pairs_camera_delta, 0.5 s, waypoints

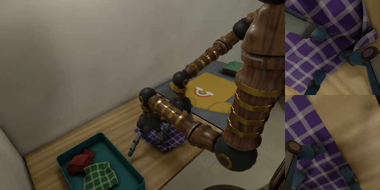R 214 153 1092, 8 82 57, 76 32 -57, 55, tips 0 -34 179, 146 0 157, 0 40 178, -146 0 157. L 46 237 992, 8 82 57, 70 36 -62, 48, tips 0 32 179, 146 0 157, 0 -36 179, -146 0 157. Base. Camera 778, -8 -82 -57

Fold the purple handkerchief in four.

R: position x=+1 y=+2 z=+1 rotation rx=+0.0 ry=+0.0 rz=+0.1 grip=-7 thumb thumb_x=+0 thumb_y=+0 thumb_z=+0 index index_x=+0 index_y=+0 index_z=+0 middle middle_x=+0 middle_y=-6 middle_z=+0 ring ring_x=+0 ring_y=+0 ring_z=+0 | L: position x=+0 y=+1 z=+1 rotation rx=+0.2 ry=-0.1 rz=+0.1 grip=-11 thumb thumb_x=+0 thumb_y=-1 thumb_z=+0 index index_x=+0 index_y=+0 index_z=+0 middle middle_x=+0 middle_y=+11 middle_z=-1 ring ring_x=+0 ring_y=+0 ring_z=+0 | base forward=+0 left=+0 turn_left=+0.0
